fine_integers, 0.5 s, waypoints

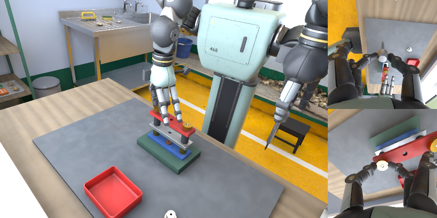R 520 -42 165, 0 0 -100, 43 90 0, 23, tips 0 -21 145, 23 93 137, 0 20 146, -23 95 136. L 514 290 295, 0 -1 -100, 99 -10 1, 20, tips 0 20 145, 23 -78 145, 0 -17 146, -23 -78 145. Base. Camera 997 300 532, -70 -47 -54, -60 80 8
51990,-4239,16494,-6853,-30633,62,2322,0,-2136,14495,2303,9307,13717,0,1956,14626,-2303,9515,13554,51378,29028,29535,23225,21005,-52,2024,0,2044,14454,2303,-7793,14476,0,-1749,14632,-2303,-7796,14474,0,0,0

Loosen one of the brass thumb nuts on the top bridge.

51921,-4283,16518,11433,-29220,94,853,0,-1155,14216,2303,8524,14192,0,732,14164,-2303,8915,13954,51383,28999,29571,23233,21010,-35,528,0,724,13988,2303,-7882,14461,0,80,13858,-2303,-7883,14459,-1,-6,5
